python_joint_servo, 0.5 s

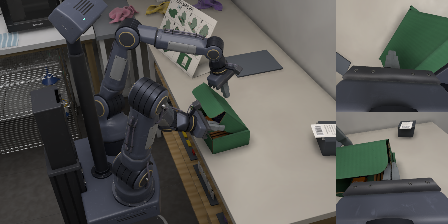R joints -32 13 5 143 -121 54 138, 428 -108 116, 91 -3 -42, -5 -100 -4, 2. L joints -52 35 -29 78 -8 67 -35, 508 14 165, 24 0 -97, -87 -44 -21, 0. Torso joints 455. Base. Camera -80 -1201 1109, 22 77 -60, 95 -32 -7
right.servo_j([-0.564, 0.230, 0.084, 2.491, -2.119, 0.939, 2.410])
right.gripper.move(0.002)
left.servo_j([-0.910, 0.610, -0.510, 1.363, -0.143, 1.176, -0.612])
left.gripper.move(0.000)
torso.move(0.455)
base.move(0.000, 0.000, 0.000)

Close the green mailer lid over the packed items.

right.servo_j([-0.565, 0.238, 0.085, 2.495, -2.135, 0.954, 2.427])
right.gripper.move(0.022)
left.servo_j([-0.895, 0.660, -0.474, 1.390, -0.137, 1.134, -0.653])
